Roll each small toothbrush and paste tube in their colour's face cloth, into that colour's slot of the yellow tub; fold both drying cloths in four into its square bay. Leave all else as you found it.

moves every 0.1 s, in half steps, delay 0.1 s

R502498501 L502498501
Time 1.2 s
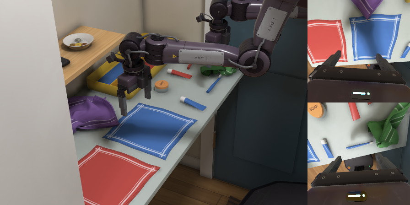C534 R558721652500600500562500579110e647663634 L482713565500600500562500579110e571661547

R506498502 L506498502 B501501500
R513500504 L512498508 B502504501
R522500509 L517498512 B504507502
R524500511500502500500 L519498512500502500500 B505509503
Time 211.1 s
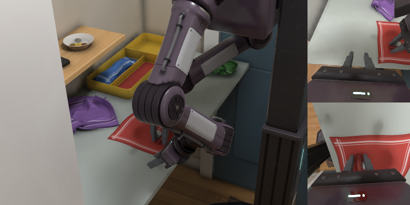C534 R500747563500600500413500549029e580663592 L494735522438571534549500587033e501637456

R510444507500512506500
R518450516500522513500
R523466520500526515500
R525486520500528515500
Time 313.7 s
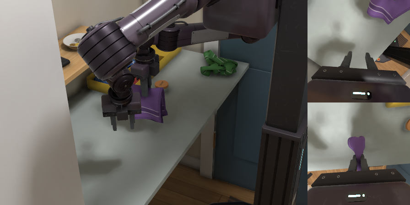C534 R490713582500600500549500587011e578664604 L473713536498596526599500510042e477604454

Re502500486
hold
Re496500486
R505498510499502502500
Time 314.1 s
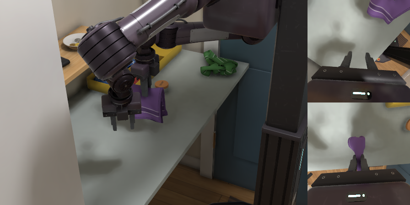C534 R490713582500600500549500587011e579664602 L473713536498596526599500510042e477605454

R510498528501508504500
R516496551500516506500
R521494569501522509500
R524494579503524511500
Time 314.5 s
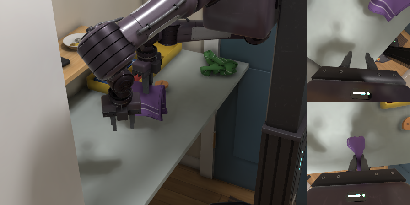C534 R492712590496600500556502583011e585664604 L473713536498596526600500510042e477605454

R523494582502526513500
R523492582500526513500
R523492582503526511500
R523494582503526511500
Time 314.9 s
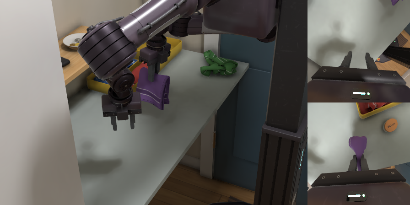C534 R497711608488599503571507571011e595663605 L473713536498596526600500510042e477604454

R522494584502526513500
R523494582502526513500
R523492582503526511500
R525492583501526511500
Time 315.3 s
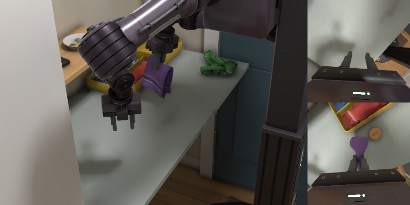C534 R501710627480598508582513556010e601662602 L473713536498596526599500510042e477604454

R523492582500526513500
R522494584502528513500e496500480
R520494584502528513500e488502486
R517496587502526515500
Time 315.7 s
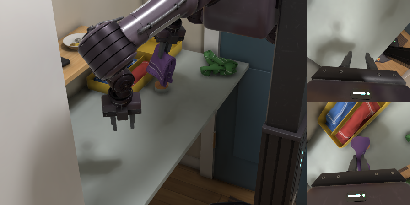C534 R506708645473595514590520538010e600662595 L473713536498596526599500510042e477605454

R510496585499526516500
R504496583499526516500
R500498582499526518500
R498500581499526518500e448504507
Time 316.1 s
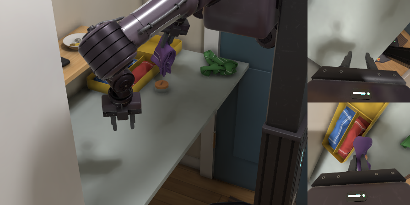C534 R507708664464591519593532520010e588663590 L473713536498596526599500510042e477605454

R497502579498526520500e456504522
R496500580498524520500e465504533
R497500579498524520500e466502536
R496498580496526520500e462500534
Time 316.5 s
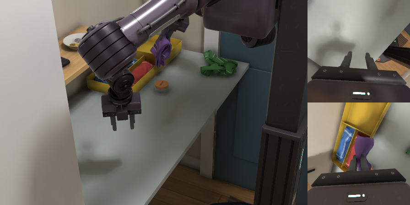C534 R506708682455586525589546502010e579663596 L473713536498596526599500510042e478604454

R495498578496526520500
R495498578498524520500
R496500580498524520500
R496500580498526520500
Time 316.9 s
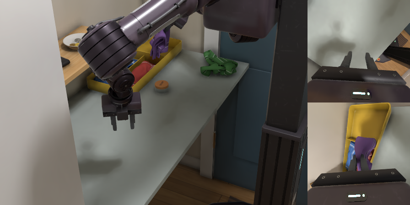C534 R504709699448579531579559484010e570663604 L473713536498596526599500510042e478604454

R496502582499526518500
R492506581499524518500
R486514579497520516500
R478524571498514512500
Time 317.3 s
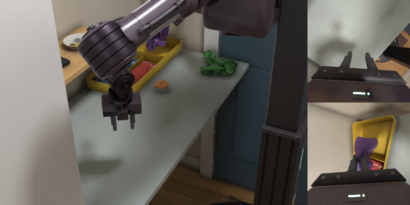C534 R501710718443572540566569469010e564660615 L473713536498596526599500510042e478604454

R474532557
R474534542
R479526529500502500500
R486516517
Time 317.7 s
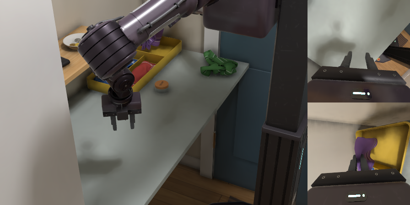C534 R495717730442570542562571466010e561656627 L473713536498597526599500510042e478604454

R496506507
hold
hold
hold
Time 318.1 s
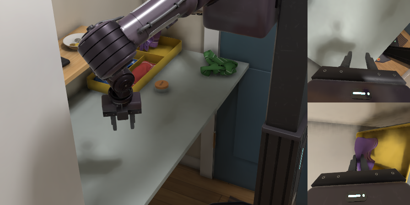C534 R494719732443570542562571466010e561655629 L473713536498596526600500510042e478604454

hold
hold
R501500498
hold
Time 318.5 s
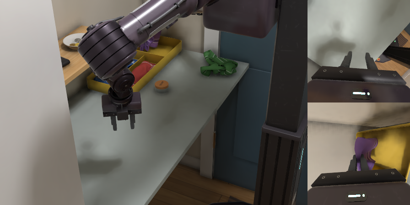C534 R494719731443570542562571466010e561655629 L473713536498597526599500510042e478604454

R501498498
hold
hold
hold
hold
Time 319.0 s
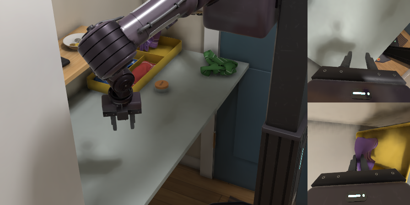C534 R494719731443570542562571466010e561655629 L473713536498596526600500510042e478604454

hold
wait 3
R495500503
R487502507
R482506511
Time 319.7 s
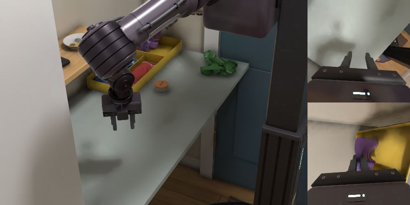C534 R493720732443571542562571465010e560655631 L473713536498596526599500510042e478604454

R479508512
R479510512
R482512509
R497516503
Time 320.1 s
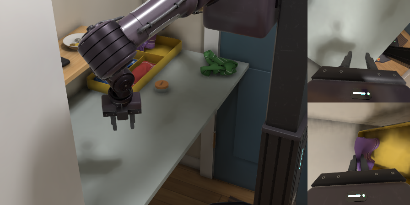C534 R488722735443570542562571466010e557651637 L473713536498596526599500510042e478604454

R511522493
R518522489
R520520489
R521518488
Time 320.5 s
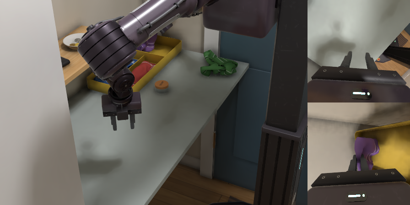C534 R490727734443570542562571466010e559651637 L473713536498596526600500510042e478604454

R523520488
R521520488
R523518488
R521518488
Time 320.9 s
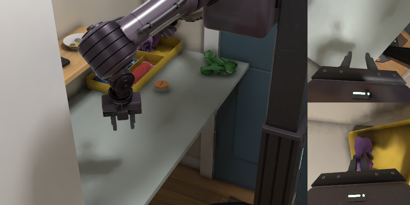C534 R494732731443570542562571466010e561653635 L473713536498597526599500510042e478604454

R521518488
R520520489
R518522489
R518524491
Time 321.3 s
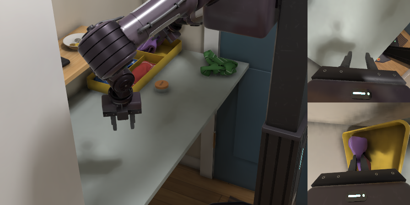C534 R498737729443570542562571466010e563654635 L473713536498596526599500510042e478604454

R515524492
R513522491
R511518491
R511514493
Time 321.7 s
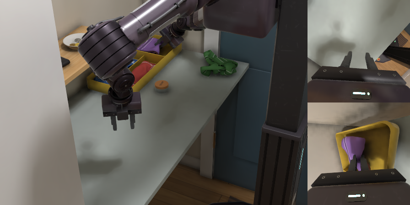C534 R501742727443570542562571466010e565653637 L473713536498596526600500510042e478604454

R508510496
R505504497
hold
hold
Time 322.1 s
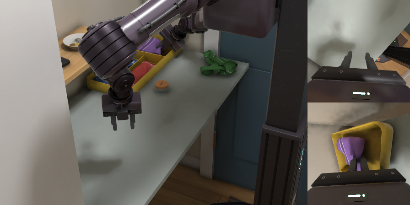C534 R502744727443570542562571466010e565653638 L473713536498596526600500510042e478604454

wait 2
R500496500500500500526
R497494501
R496492501
R496492501
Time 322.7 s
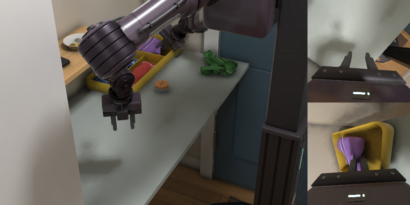C534 R502744727443570542562571466010e565653638 L473713536498596526599500510042e478604454

R498492499
R498492499
hold
R500496500
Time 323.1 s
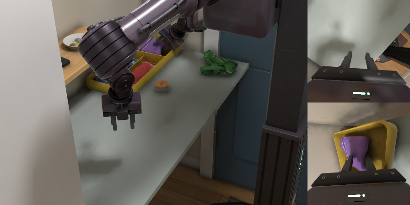C534 R501743727443570542562571466036e564653638 L473713536498596526600500510042e478604454

hold
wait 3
R503496499
hold
hold
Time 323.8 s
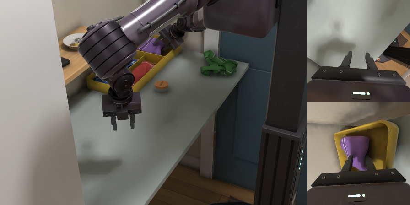C534 R500742728443570542562571466036e564653638 L473713536498596526599500510042e478604454

R511486491
R522474484
R530464476
R535456473
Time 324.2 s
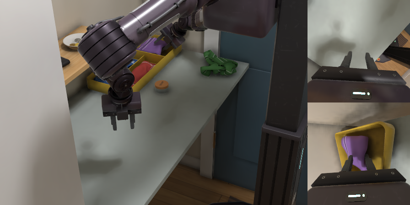C534 R503739725443571542562571466036e567658628 L473713536498597526599500510042e478604454

R539456470499500496500
R539458470497502491500
R537460468495502484500
R538462466494502479500
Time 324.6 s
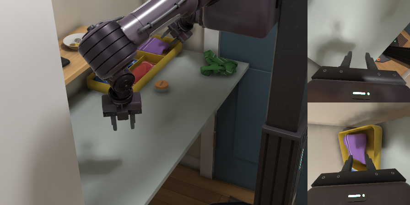C534 R512729719447574541565567464036e571662615 L473713536498596526599500510042e478604454

R540464466493504477500
R540464464493504477500
R537466468492504479500
R532470470493502481500
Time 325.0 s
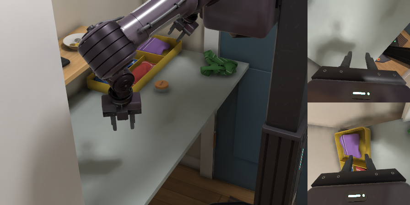C534 R520721711462584538575552459036e576663607 L473713536498596526600500510042e477604454

R525476479495502484500
R519484485495502488500
R511492493
hold
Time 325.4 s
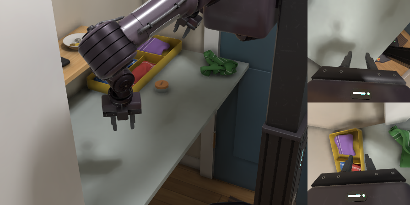C534 R525717706472589536579543456036e579664605 L473713536498596526599500510042e477604454

hold
hold
hold
R502500501
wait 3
R524502484494500494500
R546504466487498488500
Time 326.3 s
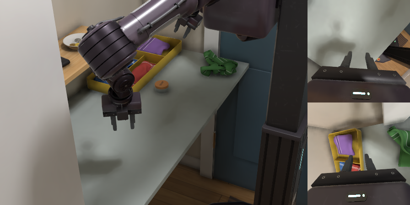C534 R526717706472590535579542456036e580664605 L473713536498596526599500510042e478604454

R565506451481498486500
R576508442476498482500
R582508437475498480500
R582508437475496480500
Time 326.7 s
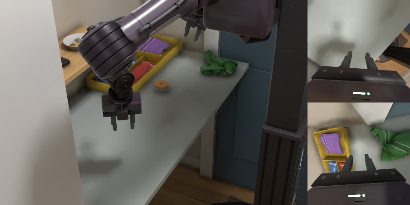C534 R540718695484597520584524452036e583664599 L473713536498596526599500510042e478604454

R578508443477498480500
R568506448480498483500
R554504460483498486500
R538502472488498490500
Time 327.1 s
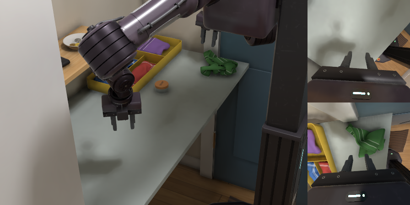C534 R556720683497600505587505451036e586663594 L473713536498596526599500510042e477604454

R521502486493500496500
hold
hold
hold
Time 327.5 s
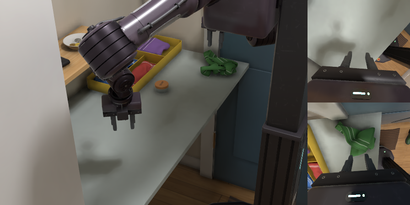C534 R560720680500600500587500451036e586663594 L473713536498596526599500510042e477604454

hold
R504504493508498496500
R508510488517496493500
R511516485524492491500
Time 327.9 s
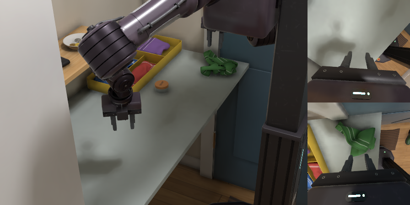C534 R560721679502600504588500452036e593662592 L473713536498596526600500510042e477604454

R510518482529492488500
R506520479531492489500
R505520476529490488500e638444582
R504520474529490488500
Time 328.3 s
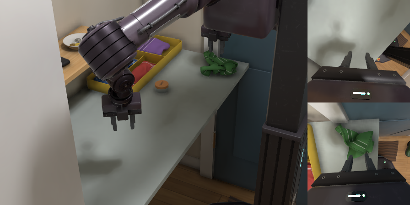C534 R561725675510596526591502458036e623653602 L473713536498596526599500510042e477604454

R504522474528490490500
R506520475526490489500
R505516476522492490500
R505512478521494492500
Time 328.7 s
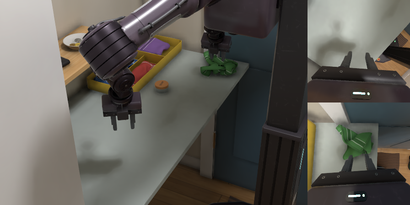C534 R562730670516587547594502465036e631640632 L473713536498597526599500510042e477605454

R506512481519494491500
R509510484518494491500
R507510483515496492500
R508508488513496493500
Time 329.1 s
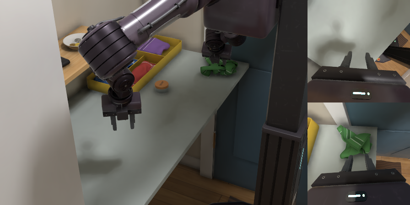C534 R563732666519578560595501469036e618637651 L473713536498596526600500510042e477604454

R507504492508496496500
hold
R504500495501500498500
hold
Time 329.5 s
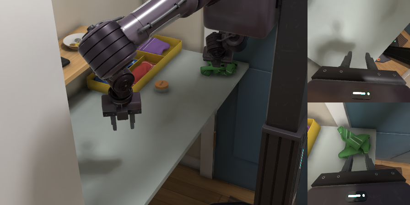C534 R564733665519574564596501471036e613636654 L473713536498596526600500510042e477604454

R501500498
R500500500500500500536
R502500507497498501500
R504500516493496502500
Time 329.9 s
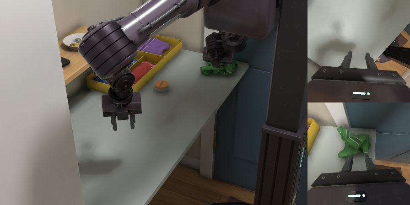C534 R564733665520574564596500471036e615636654 L473713536498597526599500510042e477604454

R506498527491496503500
R507498538488494505500e564492457
R507500544486492504500
R507500546488494505500
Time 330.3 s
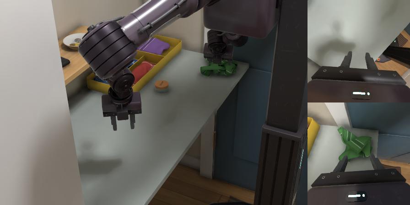C534 R565733672516579559597500475072e628635644 L473713536498596526600500510042e477605454

R509508540491496503500
R507518531493498502500 L500500500
R504522520495500503500
R505518512496500501500
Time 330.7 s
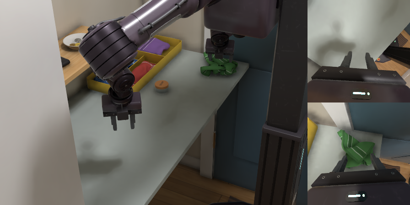C534 R566736680513584553597500477072e631638636 L473713536498596526599500510042e477605454

R505510506497500501500
R502504501
hold
hold
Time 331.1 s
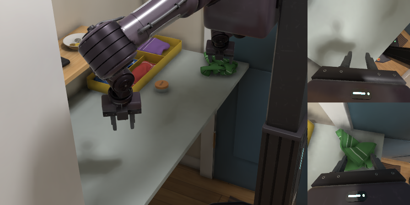C534 R567738681512585552597500477072e631639635 L473713536498596526600500510042e477605454

R501500503500500500496
R501500504
hold
R502498501500500500496
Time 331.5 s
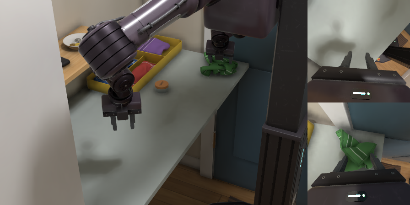C534 R567739682512585552597500477068e631639635 L473713536498597526599500510042e477605454

R503498499500500500496
R503500499500500500496
R501500498500500500496
R500498500500500500496
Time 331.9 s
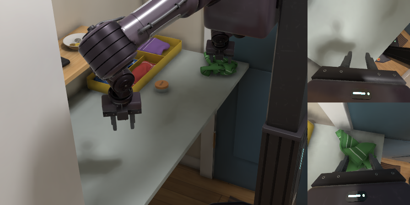C534 R567739682512585551597500477060e631639634 L473713536498596526599500510042e477605454

R500498500500500500496
R503500499500500500496
R503500499500500500496
R503500499502500501496
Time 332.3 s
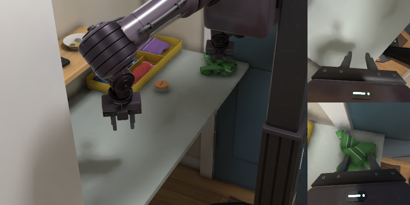C534 R567739682512585551597500477052e631639634 L473713536498596526599500510042e477605454

R500498500502500501496
R500498500500500500496
R501498498500500500496
R503500499500500500496
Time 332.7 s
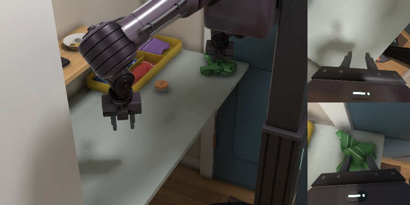C534 R567738682512585552597500477044e631639635 L473713536498597526599500510042e477605454

R502500501500500500496
R503500499500500500496
R501498498500500500496
R501498498500500500496
